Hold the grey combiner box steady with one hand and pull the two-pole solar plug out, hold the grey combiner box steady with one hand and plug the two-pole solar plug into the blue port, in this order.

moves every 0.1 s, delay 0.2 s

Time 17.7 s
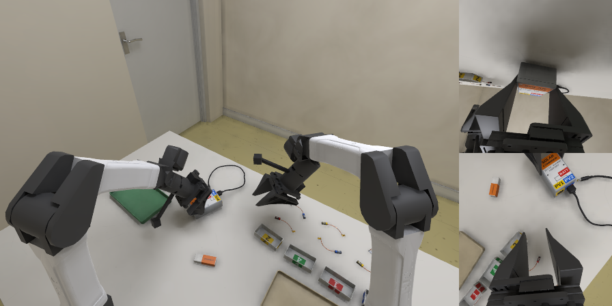C539 R523646367445583491484500599038 L479663375553576538442499582060

L494509497497485502500
hold
L495509494497495502515
L495508494498498502500
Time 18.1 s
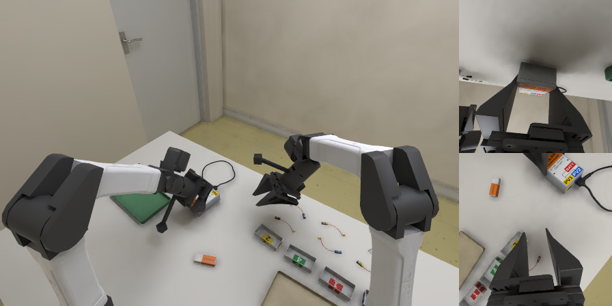C539 R523646367445583491484500599038 L478663377545575548427500569060

L496507494
hold
L496505494
L496496493
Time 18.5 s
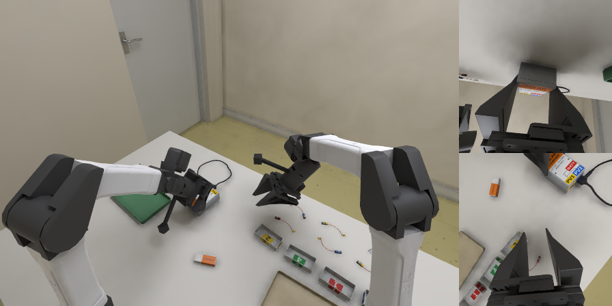C539 R523646367445583491484500599038 L478663377544575549426500568064

L496484492
L493463491499499501500
L492443492
L491438493
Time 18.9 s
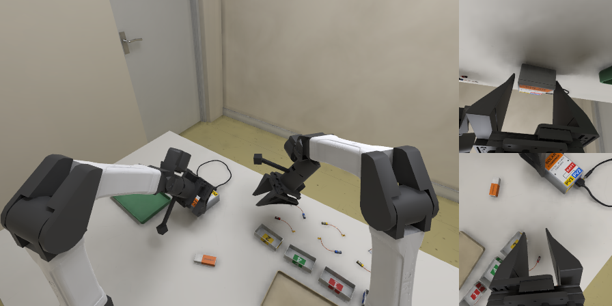C539 R523646367445583491484500599038 L476662375542578546426501567075

L490446493
L490461493
L491473494
L495482496
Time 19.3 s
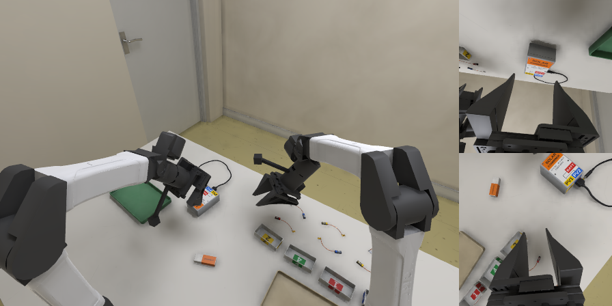C539 R523646367445583491484500599038 L474645372542577548426500567075

hold
hold
hold
hold
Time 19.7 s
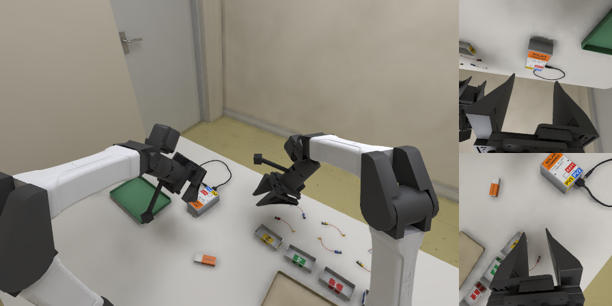C539 R523646367445583491484500599038 L472641370542578547425500566075

hold
hold
hold
hold
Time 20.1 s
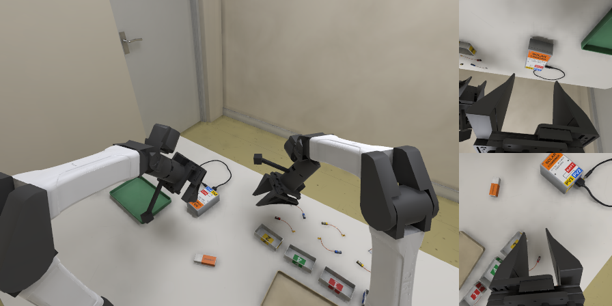C539 R523646367445583491484500599038 L472641370542578547425500566075

hold
hold
hold
hold
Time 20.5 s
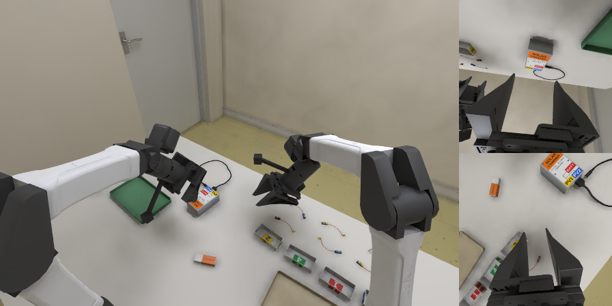C539 R523646367445583491484500599038 L472641370542578547425500566075

done
